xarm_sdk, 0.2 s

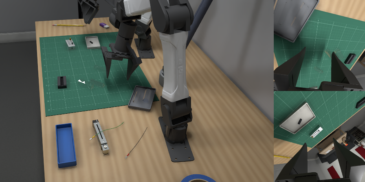R 316 -339 118, 55 27 -79, 13 90 41, 75. L 216 32 60, 23 3 -97, 97 11 23, 75. Camera 314 953 660, -15 -80 -58, -99 14 6
right.set_servo_cartesian([316.4, -338.8, 117.7, 152.8, 27.7, 158.3])
right.set_gripper_position(850)
left.set_servo_cartesian([215.6, 31.8, 60.3, 166.5, -0.2, 96.5])
left.set_gripper_position(850)

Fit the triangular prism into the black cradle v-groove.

left.set_servo_cartesian([228.3, 22.0, 60.6, 167.6, -4.3, 89.4])
